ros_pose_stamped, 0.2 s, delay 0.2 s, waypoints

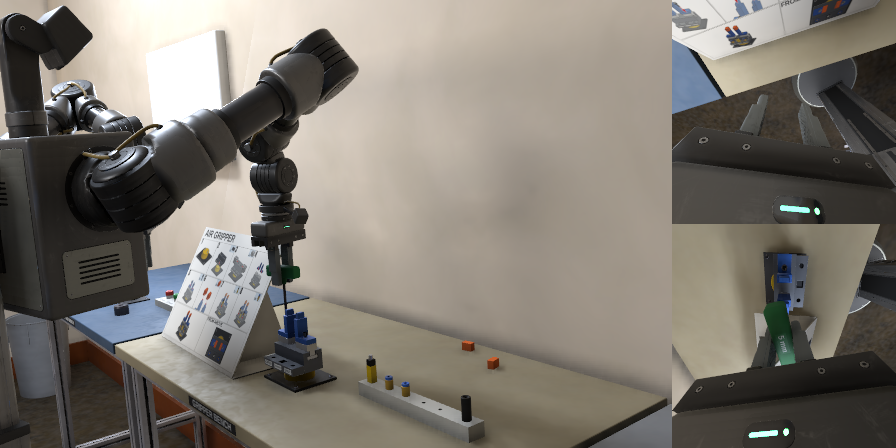R 464 -149 204, 0 0 -100, -100 0 0, 21. L 369 183 227, 0 0 -100, -71 -70 0, 44. Base. Camera -523 -1140 500, 76 64 -14, 64 -77 -7
right_pose: {position: {x: 0.4638, y: -0.1492, z: 0.2044}, orientation: {x: -0.709, y: 0.706, z: 0.000, w: 0.000}}
right_gripper: {position: 0.0214}
left_pose: {position: {x: 0.3694, y: 0.1832, z: 0.2273}, orientation: {x: 0.923, y: -0.384, z: -0.001, w: 0.000}}
left_gripper: {position: 0.0436}
base: {forward: 0.0000, left: 0.0000, turn_left: 0.000}

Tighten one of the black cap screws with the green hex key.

right_pose: {position: {x: 0.4671, y: -0.1506, z: 0.2031}, orientation: {x: -0.303, y: 0.953, z: -0.002, w: 0.001}}
right_gripper: {position: 0.0000}
left_pose: {position: {x: 0.3697, y: 0.1831, z: 0.2271}, orientation: {x: 0.922, y: -0.387, z: 0.000, w: -0.001}}
